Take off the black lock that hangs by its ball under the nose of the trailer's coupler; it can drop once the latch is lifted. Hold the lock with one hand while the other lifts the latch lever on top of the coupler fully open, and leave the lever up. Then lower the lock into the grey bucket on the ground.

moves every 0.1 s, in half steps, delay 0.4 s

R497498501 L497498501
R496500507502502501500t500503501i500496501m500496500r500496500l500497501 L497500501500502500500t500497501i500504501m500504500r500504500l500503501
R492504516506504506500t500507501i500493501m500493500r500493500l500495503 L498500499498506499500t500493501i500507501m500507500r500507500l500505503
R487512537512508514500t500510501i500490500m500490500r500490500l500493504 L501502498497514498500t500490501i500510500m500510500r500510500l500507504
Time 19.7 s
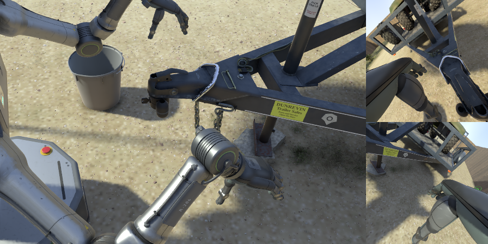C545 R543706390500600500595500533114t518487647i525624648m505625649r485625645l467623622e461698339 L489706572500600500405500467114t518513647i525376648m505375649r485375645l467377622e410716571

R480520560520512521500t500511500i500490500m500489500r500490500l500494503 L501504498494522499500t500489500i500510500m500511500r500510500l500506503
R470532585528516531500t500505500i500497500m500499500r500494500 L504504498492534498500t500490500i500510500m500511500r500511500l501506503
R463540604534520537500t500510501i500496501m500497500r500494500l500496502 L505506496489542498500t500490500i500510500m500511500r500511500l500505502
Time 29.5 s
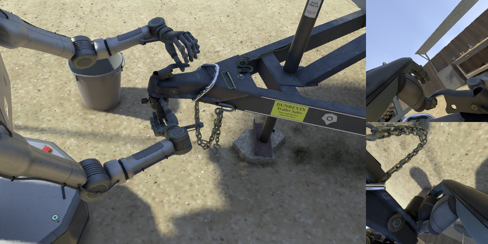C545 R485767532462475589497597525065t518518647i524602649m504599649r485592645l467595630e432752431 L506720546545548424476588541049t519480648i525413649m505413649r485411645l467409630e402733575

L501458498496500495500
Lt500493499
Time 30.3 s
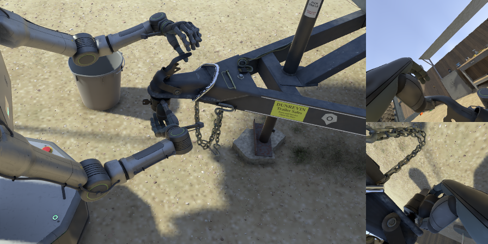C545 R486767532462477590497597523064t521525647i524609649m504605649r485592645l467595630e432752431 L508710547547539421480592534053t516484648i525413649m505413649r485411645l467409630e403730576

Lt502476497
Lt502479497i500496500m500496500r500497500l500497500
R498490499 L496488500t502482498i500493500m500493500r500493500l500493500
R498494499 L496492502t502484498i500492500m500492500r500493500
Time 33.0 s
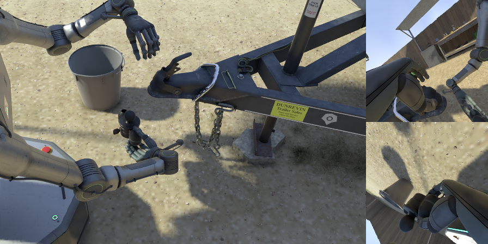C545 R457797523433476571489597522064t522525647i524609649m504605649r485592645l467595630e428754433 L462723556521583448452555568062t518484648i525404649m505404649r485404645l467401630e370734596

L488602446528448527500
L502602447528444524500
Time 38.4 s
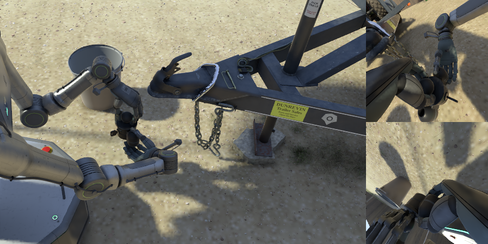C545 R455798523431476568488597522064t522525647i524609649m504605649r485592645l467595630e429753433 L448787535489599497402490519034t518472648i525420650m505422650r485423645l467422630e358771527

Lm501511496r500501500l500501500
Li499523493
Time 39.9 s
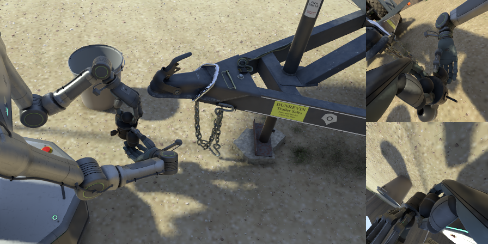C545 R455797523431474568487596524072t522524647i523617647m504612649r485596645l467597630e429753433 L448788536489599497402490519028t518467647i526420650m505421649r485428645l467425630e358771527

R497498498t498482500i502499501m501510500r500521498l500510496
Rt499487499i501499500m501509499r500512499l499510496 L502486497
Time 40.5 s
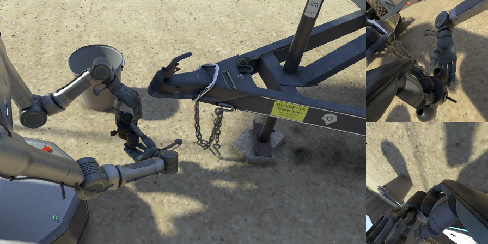C545 R455796523431474568487596524111t518496648i525626648m505626650r486622644l468611628e429753433 L448789536489599497402490519028t518467647i526420650m505421649r485428645l467425630e358771527

Ri500490503m500498500 L504480498
Ri499491502m500498500 L504478498
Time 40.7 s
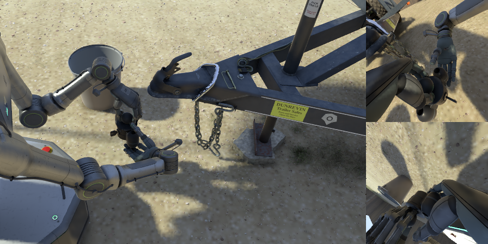C545 R455796523431474568487596524114t518492648i525626647m505628649r485623644l467617626e429753433 L447789536489599497402490519028t518467647i526420650m505421649r485428645l467425630e358771527

Ri499492502m500497500 L504476498
Ri499493502m500497500 L504476498
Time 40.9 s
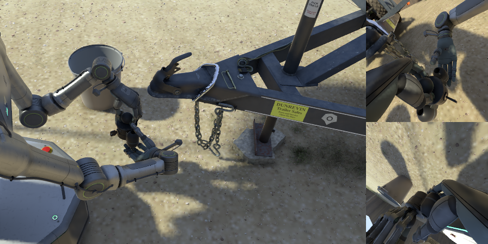C545 R455797523431474568487596524114t518491648i526625648m505625649r485621645l467618625e429753433 L448788536489599497402490519028t518467647i526420650m505421649r485428645l467425630e358771527

R500500496m500497500 L503476499
R506500490i500494501 L501474503500498500500
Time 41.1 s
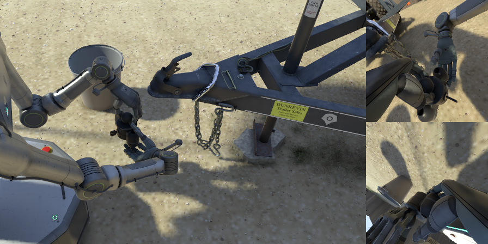C545 R455797523432474568487596524114t518492648i526622649m505624649r485620644l467618625e429753433 L448788536489599497402490519028t518467647i526420650m505421649r485428645l467425630e358771527

R517498480i500496500 L493474515500496500500
R530498467i500499500 L484472535500490500500t503465487i498523493m500510496
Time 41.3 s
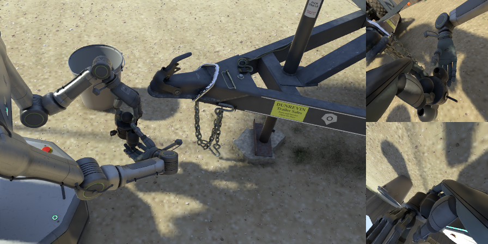C545 R455797523431474568487596524111t518492648i525619650m505622649r485620644l467618625e429753433 L448787535489599497402490519028t519467647i526420650m505421649r485428645l467425630e358771527

R542498453i500506499 L472472562500484500500
R553498443i500509498 L461458591500478500500
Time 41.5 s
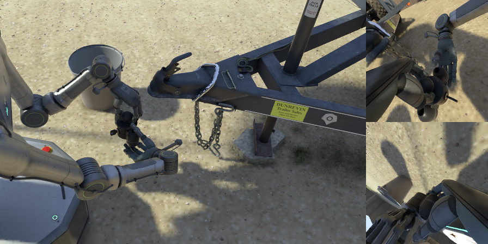C545 R455797523431474568487596524109t518491648i525616651m505621649r485620644l467618625e429753433 L448787535489599497402490519029t519467647i526420650m505421649r485428645l467425630e359771527

R556498443i500508498 L454456610500474500500
R548496452i500505499 L447456622500470500500
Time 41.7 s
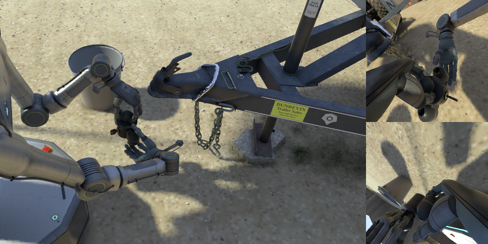C545 R457797521431474568487596524107t518491648i525613651m505620649r485620644l467618625e430753433 L447785537489599496402490518029t519467648i526420650m505421649r485428645l467425630e359771528

R533496464i500503499 L444462627500470500500
L443464629502468501500
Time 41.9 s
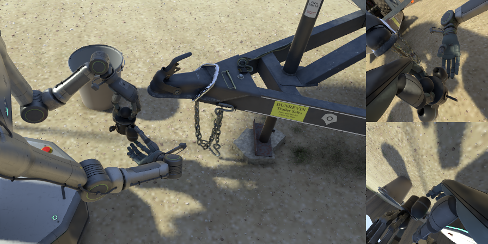C545 R460797518432474568487596524109t518491648i525617650m505620649r485620644l467618625e433752431 L445784542489599496401490513029t519467647i525419650m505421649r485428645l467425630e357771533

Ri500501500 L442466631502468501500
L442466631500468500500
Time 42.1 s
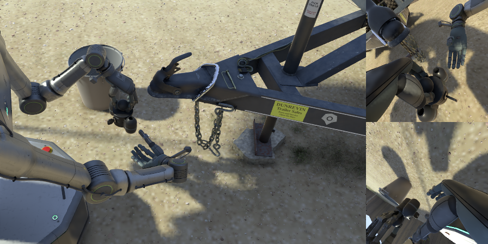C545 R465797513431474568487596524112t518491648i525623649m505620649r485620644l467618625e437751428 L441782551489599495401490506029t518466647i525419650m504421649r485428645l467425630e352769544

Ri500501500 L442466631500468500500
Ri500499500 L442466631500468500500
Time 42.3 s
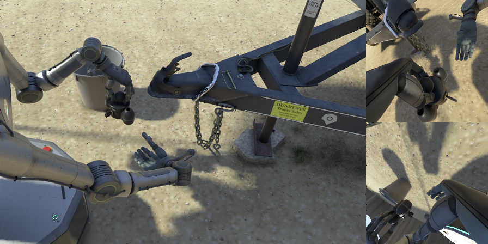C545 R468797510431474568487596524112t518491648i525622649m505620649r485620644l467618625e440749427 L437780561490599494401490498029t518466647i525419650m504421649r485428645l467425630e346766557

Ri500497501 L442468631500468500500
L442470631500468500500
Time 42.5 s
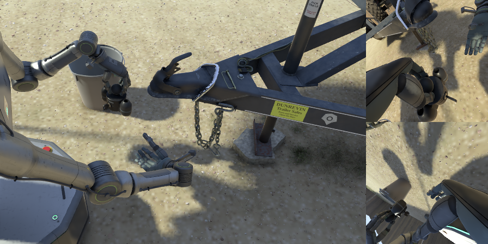C545 R468797510431474568487596524112t518492648i525622649m505620649r485620644l467618625e441749426 L432778572490599493401489489029t518466647i525419650m504421649r485428645l467425630e339762569

Ri500501499 L441472632502468501500
Ri500500499 L441474632502466501500
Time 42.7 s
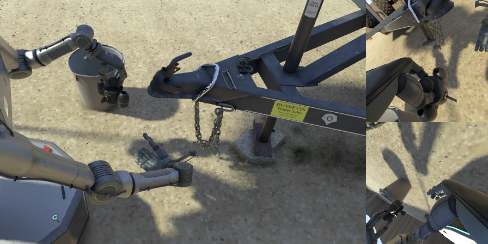C545 R468797510431474568487596524112t518492648i525623649m505620649r485620644l467618625e441749426 L427777582491599492403489480029t518466647i525419650m504421649r485428645l467425630e331755580

L441476632502466501500
Ri500505498 L441478632500466500500
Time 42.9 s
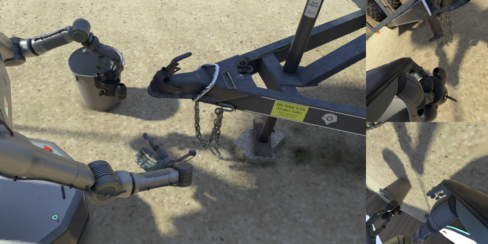C545 R468797510431474568487596524110t518492648i525619650m505620649r485620644l467618625e441749426 L423775593491599490405489471029t518466647i525419650m504421649r485428645l467425630e323746590

L441478632500468500500
L440478634502468501500
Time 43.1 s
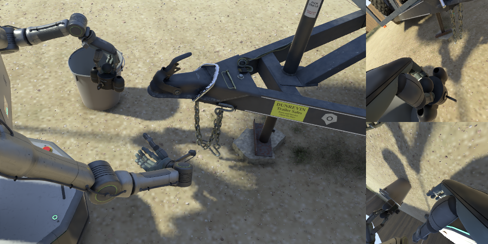C545 R468797510431474568487596524110t518492648i525618650m505620649r485620644l467618625e441749426 L418775603492599490408489463029t518466647i525419650m504421649r485428645l467425630e316737597

L440478634502468501500
L440478634502468501500
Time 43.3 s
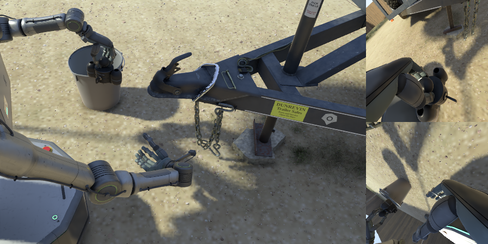C545 R468797510431474568487596524108t518492648i525615651m505620649r485620644l467618625e441749426 L413774614493599489412488454029t518466647i525419650m504421649r485428645l467425630e310728603

L441478628502468501500
L447478618502470501500
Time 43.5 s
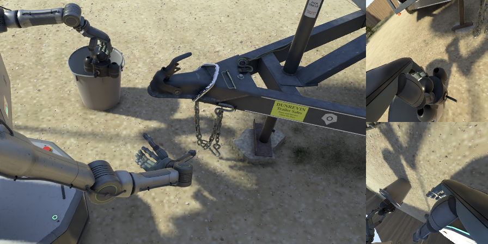C545 R468797510431474568487596524109t518492648i525616651m505620649r485620644l467618625e441749426 L409774625494599487416488447029t518466647i525419650m504421649r485428645l467425630e305720607

L455480597503476499500
L465480573503482499500
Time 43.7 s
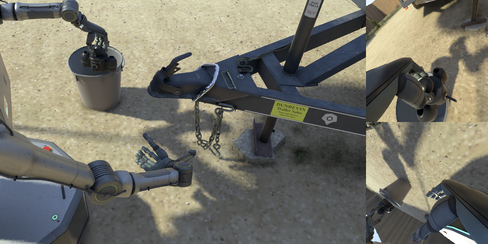C545 R468797510431474568487596524109t518492648i525616651m505620649r485620644l467618625e441749426 L404773636494599487421487439029t518466647i525419650m504420649r485428645l467425630e302712611

L478482548503488499500
hold
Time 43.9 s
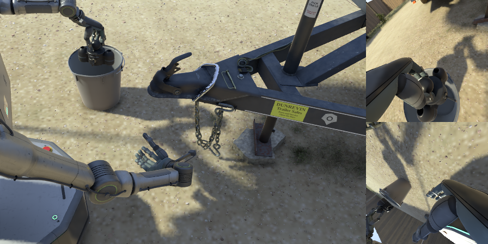C545 R468797510431474568487596524109t518492648i525616651m505620649r485620644l467618625e441749426 L399773646495599486427487433028t518466647i525419650m504421649r485428645l467425630e300706613

hold
hold
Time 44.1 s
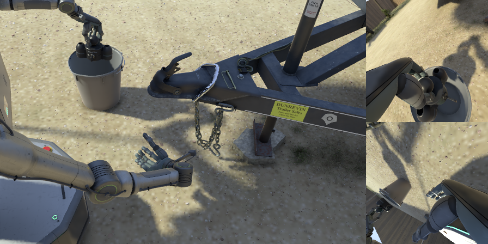C545 R468797510431474568487596524109t518492648i525616651m505620649r485620644l467618625e441749426 L396772654496599486432487428028t518466647i525419650m504420649r485428645l467425630e299702614

hold
hold
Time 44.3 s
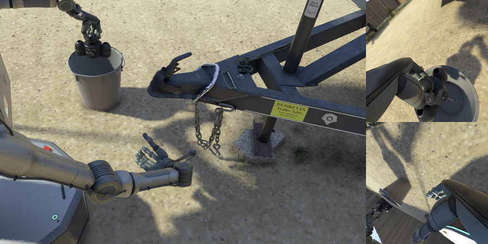C545 R468797510431474568487596524109t518492648i525616651m505620649r485620644l467618625e441749426 L394772658497599486434488426028t518466647i525419650m504420649r485428645l467425630e299701614

L498484499500500500500
L498486499
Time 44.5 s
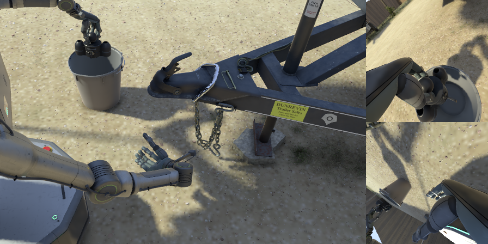C545 R468797510431474568487596524109t518492648i525616651m505620649r485620644l467618625e441749426 L394772658497599487435488425029t518466647i525419650m504420649r485428645l467425630e299700615

L500504500
L501528498
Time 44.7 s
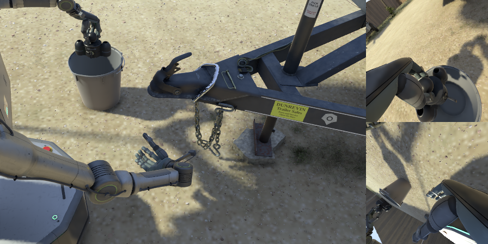C545 R468797510431474568487596524109t518492648i525616651m505620649r485620644l467618625e441749426 L394772658497599487435488425029t518466647i525419650m504420649r485428645l467425630e299700615

L503566499
L503596502
